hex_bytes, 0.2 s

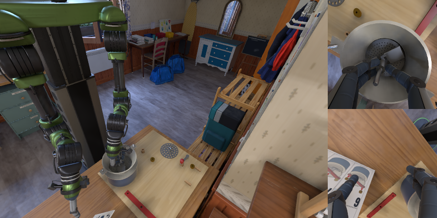R -300 722 279, -1 100 5, -15 -5 99, 107, tips 0 -63 146, 12 61 147, -12 62 147. L -181 715 463, 5 99 15, -25 16 -95, 11, tips 0 15 144, 12 -14 146, -12 -13 146. Base. Camera 1654, 4 62 78, 100 -7 0

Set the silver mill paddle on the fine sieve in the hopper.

8008008008008008004DC8008657FF8007A08008007A28018027EB77D8027FF804DAE80083D8028007BE8018007BA800800800800
